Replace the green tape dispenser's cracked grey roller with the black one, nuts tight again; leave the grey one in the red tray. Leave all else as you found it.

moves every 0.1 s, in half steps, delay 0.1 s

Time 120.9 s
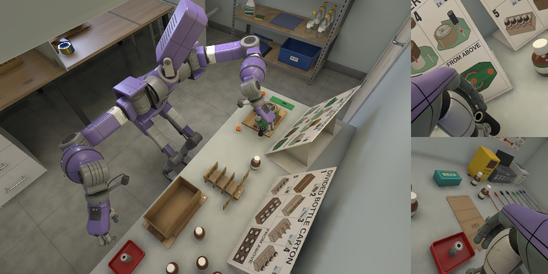C554 R419688295500600500496500400040t515520625i523574625m506574625r490540566e371673367 L564707415500600500421500562017t516468623i523436624m506435625r490459558e553657506

L507426546500486500500r500499499e491468537
L513452572500482500500
L516472587500482500500
L513492584502484500500
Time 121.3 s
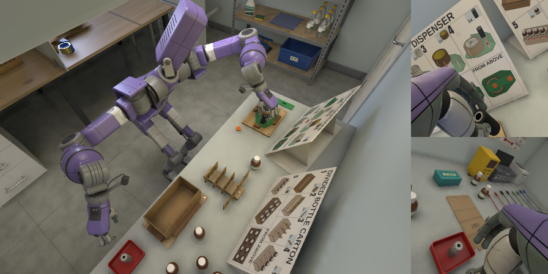C554 R419688295500600500496500400040t515520625i523574625m506574625r490540566e371673367 L566693426500600500415500553017t516468623i523436624m506435625r490458556e552654517

L511498569502486500500
R500500500 L507500546502490500500
hold
hold
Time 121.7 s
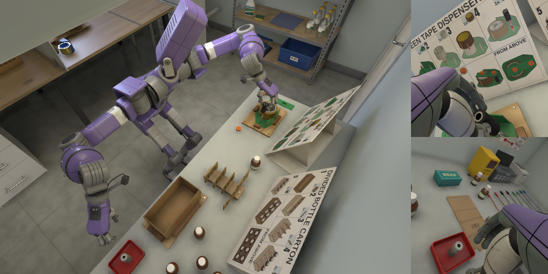C554 R419688296500600500496500400040t515520625i523574625m506574625r490540566e371673367 L568693438500600500411500546017t516468623i523436624m506435625r490458556e551655525

hold
L500500500
L500502500
L500516500497500493500
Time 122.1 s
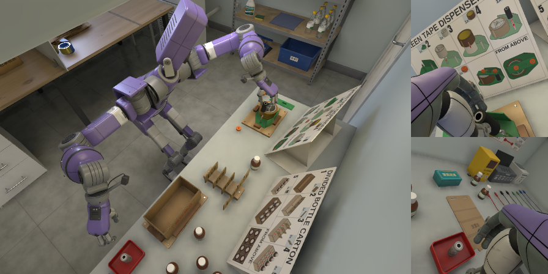C554 R419688296500600500496500400040t515520625i523574625m506574625r490540566e371673367 L568693438500600501411500546017t516468623i523436624m506435625r490458556e551655525

L498532500494500489500e500510512
L498538502494500491500
L498534502
L500530500
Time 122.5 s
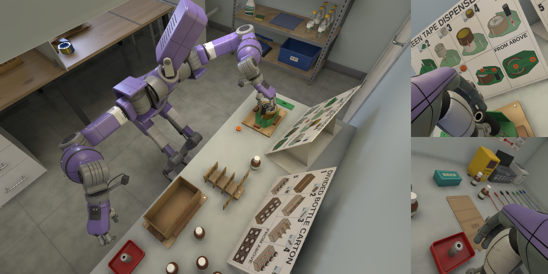C554 R419688296500600500496500400040t515520625i523574625m506574625r490540566e371673367 L568699438506600497411506546017t516468623i523436624m506435625r490458556e551658527

L500522500500496502500
L500514500500476500500
L498510498500456500500
L499510496500444500500e508484438
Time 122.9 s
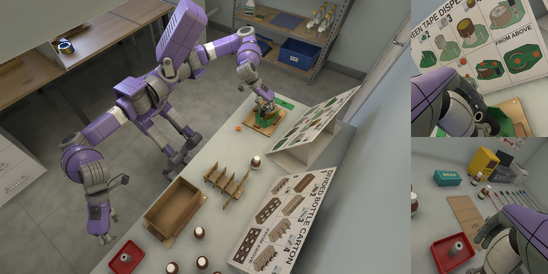C554 R419688296500600500496500400040t515520625i523574625m506574625r490540566e371673367 L568703438505600498405506531017t516468623i523436624m506435625r490458556e552658522

L501510496500444500500e505482440
L500512498500456500500
L500518498500472500500
L500532500
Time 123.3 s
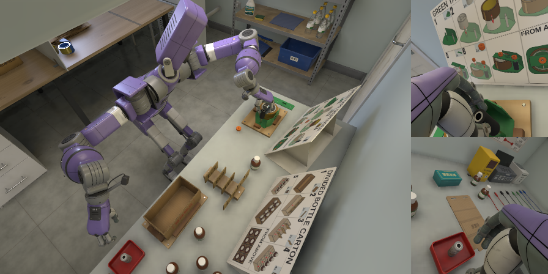C554 R419688296500600500496500400040t515520625i523574625m506574625r490540566e371673367 L568706438506600499400506500017t516468623i523436624m506435625r490458556e553657513

L500544500502496500500
L500548500
L498544500
L500526500
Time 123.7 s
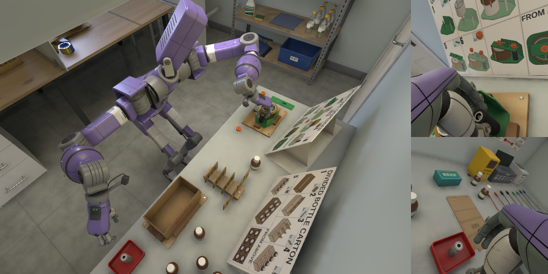C554 R419688296500600500496500400040t515520625i523574625m506574625r490540566e371673367 L568715438506600500400506498017t516468623i523436624m506435625r490458556e554661511

hold
L500500500
hold
Lt500490497i499505499m500506498r500499499
L500502500t500497499i500502499m500502499r500499500
Lt500501500i500499500m500499500r500501500
Lt500501500r500501501
